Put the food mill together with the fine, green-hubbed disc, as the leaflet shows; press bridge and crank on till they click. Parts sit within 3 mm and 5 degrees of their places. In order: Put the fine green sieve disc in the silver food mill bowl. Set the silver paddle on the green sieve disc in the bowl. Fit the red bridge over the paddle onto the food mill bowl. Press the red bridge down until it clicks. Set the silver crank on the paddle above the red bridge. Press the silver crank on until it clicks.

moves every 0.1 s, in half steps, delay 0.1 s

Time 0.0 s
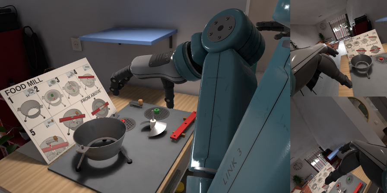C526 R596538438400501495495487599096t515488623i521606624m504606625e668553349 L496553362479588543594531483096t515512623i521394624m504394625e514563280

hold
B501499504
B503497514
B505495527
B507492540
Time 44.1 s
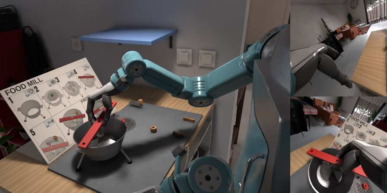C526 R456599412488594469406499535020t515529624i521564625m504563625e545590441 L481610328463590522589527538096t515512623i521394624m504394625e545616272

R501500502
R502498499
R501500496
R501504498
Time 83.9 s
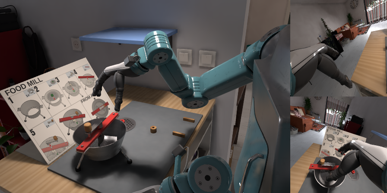C526 R468576406459589481432484571090t515494625i522599626m504599626e539589436 L481610328463590522589527538096t515512623i521394624m504394625e545616272

R532506499500500506500
R515502498499500502500
R504502499
hold
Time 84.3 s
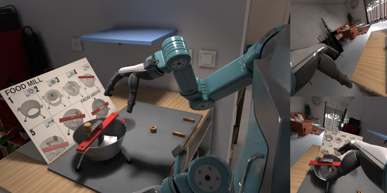C526 R476577406454587481433480572090t515494625i522599626m504599626e545592438 L481610328463590522589527538096t515512623i521394624m504394625e545616272

hold
hold
hold
hold
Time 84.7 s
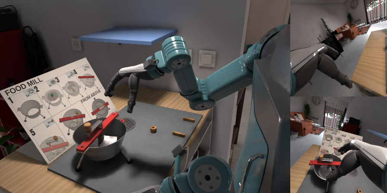C526 R476577405454587481433481572090t515494625i522599626m504599626e545592438 L481610328463590522589527538096t515512623i521394624m504394625e545616272

hold
hold
hold
hold
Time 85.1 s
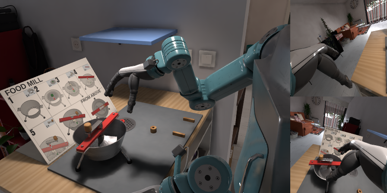C526 R476577405454587481433481572090t515494625i522599626m504599626e545592438 L481610328463590522589527538096t515512623i521394624m504394625e545616272

done
